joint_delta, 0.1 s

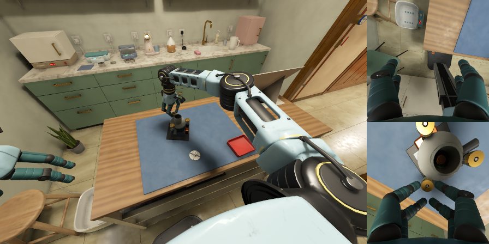R joints 93 25 -105 52 -79 81 88, 616 -226 117, 0 0 -100, -46 89 0, 26, tips 19 -21 131, 19 21 131, -19 9 128, -19 -9 128. L joints 130 63 -103 126 -63 98 -27, 352 213 296, 0 0 -100, 0 -100 0, 112, tips 19 66 131, 19 -66 131, -19 -66 131, -19 66 131. Torso joints 745. Base. Head -28 47. Camera 125 -37 585, 60 -33 -73, -47 -88 0

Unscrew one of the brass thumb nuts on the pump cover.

R503501490483511498795506t500496500i500502500m500511503r500489503 L500500500500500500500500 B500500500 E501500
